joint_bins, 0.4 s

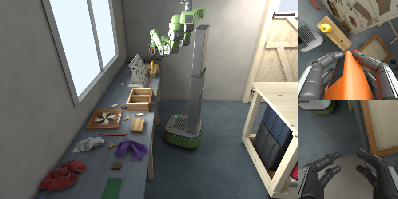R joints 41 16 52 26 37 -117 -3, 463 -542 947, -5 0 -100, 100 3 -5, 36, tips 19 -26 147, 18 26 147, -18 26 147, -18 -26 146. L joints -44 27 33 62 60 -148 -102, 488 -190 1096, 13 -11 -99, 88 -44 16, 15, tips 20 15 144, 18 -17 145, -18 -19 145, -18 18 145. Torso joints 826. Base. Camera -397 1802 1729, 38 -77 -51, -91 -41 -5

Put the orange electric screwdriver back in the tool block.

128 126 130 129 128 127 128 73 128 128 128 128 128 128 128 128 128 128 128 128 129 150 100 99 116 141 117 2 128 128 128 128 128 128 128 128 128 128 128 128 128 128 128 128
